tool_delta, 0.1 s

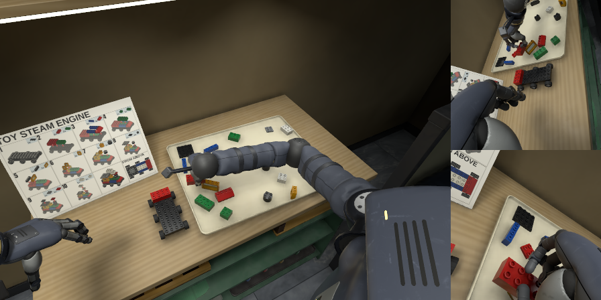R -85 731 598, -1 100 8, -24 -8 97, 8, tips 18 31 107, 18 62 109, 6 45 65, -10 42 57, -22 42 52. L -325 563 238, 0 100 0, -53 0 -85, 96, tips 15 12 123, 21 -106 124, 4 -106 125, -13 -107 122, -28 -104 102. Base. Camera 818, 1 71 71, 100 -2 0

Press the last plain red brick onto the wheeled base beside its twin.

R560478498501501487492t500504498i501495497m500500500r500501499l501500500 B500500500
